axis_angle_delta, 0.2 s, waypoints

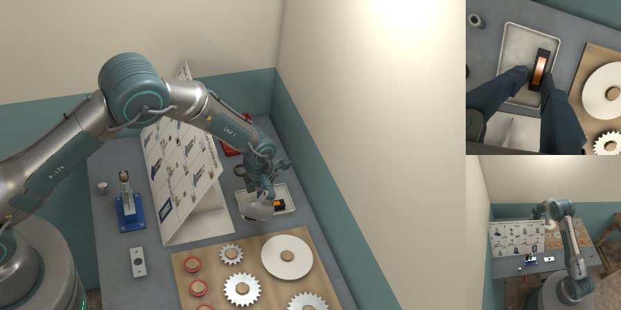R 581 363 36, 19 7 -98, 36 -93 0, 29. Base. Camera 559 -493 1145, -6 68 -73, 99 13 4

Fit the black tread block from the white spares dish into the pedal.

position: -0.3 0.4 -1.4; rotation: -0.62 -0.40 0.68 0.1
base: 0.1 0.0 0.0
